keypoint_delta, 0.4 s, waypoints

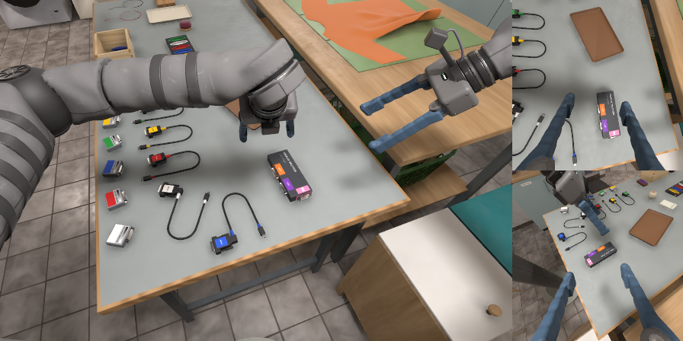R 238 387 418, -67 74 7, 7 -4 100, 92. L 24 445 462, 2 89 46, 99 -7 8, 92. Camera 600, 0 79 62, 100 0 0

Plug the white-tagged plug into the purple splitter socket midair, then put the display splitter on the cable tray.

R521526529518503480495509480 L570551519454512514467498454
